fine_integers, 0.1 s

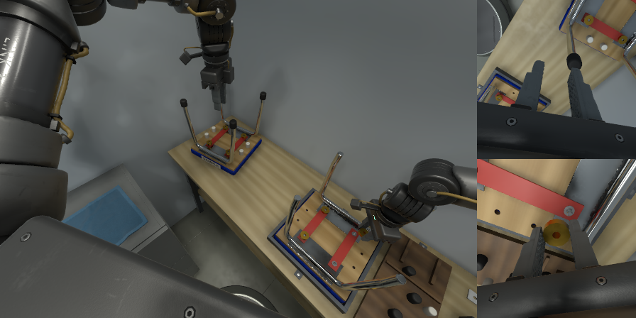R 465 -293 125, 0 0 -100, 99 16 0, 29. L 601 250 410, 0 -1 -100, 100 -2 0, 29. Base. Camera 124 25 753, 61 21 -76, 32 -95 0
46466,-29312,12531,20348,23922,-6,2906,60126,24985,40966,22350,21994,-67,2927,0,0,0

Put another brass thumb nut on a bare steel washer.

48256,-29237,12912,20145,24096,-37,2371,60103,24956,40989,22348,21993,-67,2927,0,-1,2
